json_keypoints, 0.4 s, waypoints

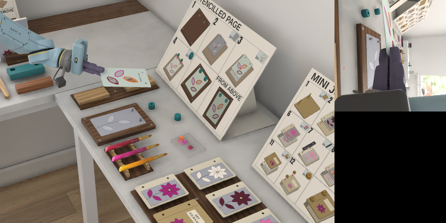R 615 221 103, 67 -72 -17, 13 -11 99, 0. Camera 87 -1064 935, 42 70 -58, 86 -50 2
{"arm": {"points": [534.7, 307.6, 122.7, 613.9, 222.0, 92.9, 616.5, 219.8, 112.8]}}

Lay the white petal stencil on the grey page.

{"arm": {"points": [450.1, 196.9, 92.8, 546.5, 129.7, 66.6, 549.3, 129.0, 86.4]}}
